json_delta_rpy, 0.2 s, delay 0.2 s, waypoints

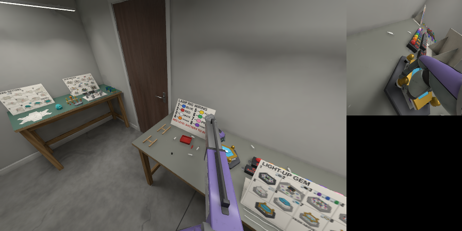R 656 -391 938, 2 -1 -100, -74 -67 -1, 11, tips 4 36 120, 24 56 121, 13 69 124, -8 28 66, -17 31 56. Base. Camera 46 150 1703, 80 -17 -57, -21 -98 0

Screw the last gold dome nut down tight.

{"arm": {"position": {"x": -5.0, "y": 2.2, "z": 0.7}, "rotation": {"roll": 0.6, "pitch": 1.0, "yaw": -21.0}, "grip": 0.00, "thumb": {"thumb_x": 16.2, "thumb_y": 30.2, "thumb_z": -15.4}, "index": {"index_x": -2.7, "index_y": -11.1, "index_z": -4.0}, "middle": {"middle_x": -8.1, "middle_y": -25.4, "middle_z": -10.4}, "ring": {"ring_x": 0.0, "ring_y": 0.1, "ring_z": -2.4}, "little": {"little_x": 0.4, "little_y": 0.1, "little_z": 0.5}}, "base": {"forward": -0.2, "left": 0.1, "turn_left": 0.0}}
